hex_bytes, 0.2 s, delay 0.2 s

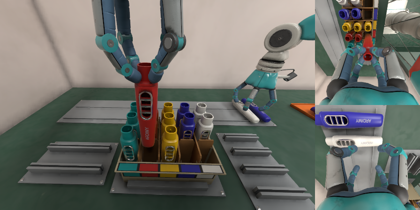R 346 234 358, -1 100 -1, -72 -1 -69, 64, tips 0 -38 123, 39 0 123, 0 39 123, -39 0 123. L -15 43 144, 0 100 1, 69 1 -72, 16, tips 0 16 123, 14 0 124, 0 -14 123, -15 0 123. Base. Head 0 34. Camera 306, 0 56 83, 100 0 0

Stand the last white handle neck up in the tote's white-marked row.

86779A90D7FE8027F19BA8008288017E28008018007D580182C8008017F68019BC8038107FFFDC800800800800800800800800800800800800800800800800800
